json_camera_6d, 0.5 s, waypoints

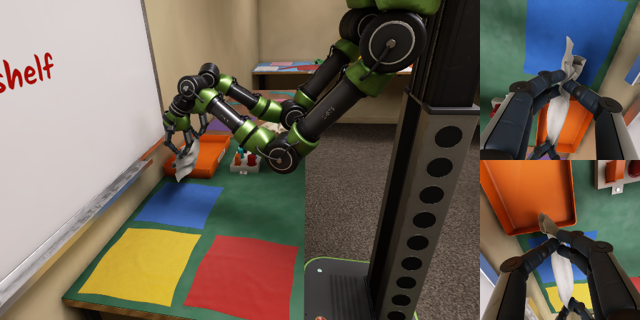R -167 -104 1144, 5 89 46, 96 9 -28, 0, tips 0 -10 144, 12 4 146, -12 2 146. L -201 -25 1003, 6 89 46, -99 -1 14, 0, tips 0 12 144, 12 -1 146, -12 -2 146. Base. Camera 614, -6 -89 -46
{"right": {"position": [-0.167, -0.104, 1.144], "rotation": [0.287, -0.455, 0.843, 0.957, 0.090, -0.277], "gripper": 0.000, "thumb": [0.000, -0.010, 0.144], "index": [0.012, 0.004, 0.146], "middle": [-0.012, 0.002, 0.146]}, "left": {"position": [-0.201, -0.025, 1.003], "rotation": [-0.123, 0.463, -0.878, -0.991, -0.007, 0.136], "gripper": 0.000, "thumb": [0.000, 0.012, 0.144], "index": [0.012, -0.001, 0.146], "middle": [-0.012, -0.002, 0.146]}, "base": [0.000, 0.000, 0.000]}

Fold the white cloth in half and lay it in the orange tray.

{"right": {"position": [-0.166, -0.104, 1.145], "rotation": [0.287, -0.454, 0.844, 0.957, 0.089, -0.277], "gripper": 0.000, "thumb": [0.000, -0.006, 0.143], "index": [0.012, -0.001, 0.144], "middle": [-0.012, -0.001, 0.144]}, "left": {"position": [-0.201, -0.026, 1.004], "rotation": [-0.123, 0.463, -0.878, -0.991, -0.007, 0.135], "gripper": 0.000, "thumb": [0.000, 0.007, 0.142], "index": [0.012, 0.003, 0.144], "middle": [-0.012, 0.002, 0.144]}, "base": [-0.001, -0.143, -0.001]}
